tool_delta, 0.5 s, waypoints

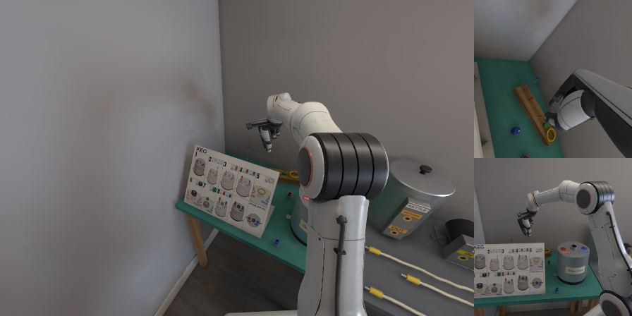R 145 522 755, 16 99 2, -17 1 98, 6, tips 21 46 177, 22 86 178, 9 62 106, -14 57 94, -30 55 85. Base. Camera 787, 0 61 79, 100 0 0

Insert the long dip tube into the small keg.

R562601506498496497500t500500500i500501500m500499499r500500500l501500499 B500500500
